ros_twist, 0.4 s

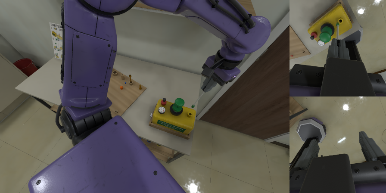R 416 -569 465, 0 0 -100, 0 -100 0, 94. L 476 105 379, 0 1 -100, -30 -95 -1, 5. Base. Head 48 56. Camera 97 52 748, 37 42 -83, 74 -67 0

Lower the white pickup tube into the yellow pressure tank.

right_twist: {linear: {x: 0.000, y: 0.000, z: 0.000}, angular: {x: 0.00, y: 0.00, z: 0.00}}
right_gripper: {position: 0.094}
left_twist: {linear: {x: -0.005, y: -0.012, z: -0.084}, angular: {x: -0.01, y: -0.01, z: -0.11}}
left_gripper: {position: 0.000}
cmd_vel: {linear: {x: 0.000, y: 0.000}, angular: {z: 0.000}}
head: {pan: 0.00, tilt: 0.00}
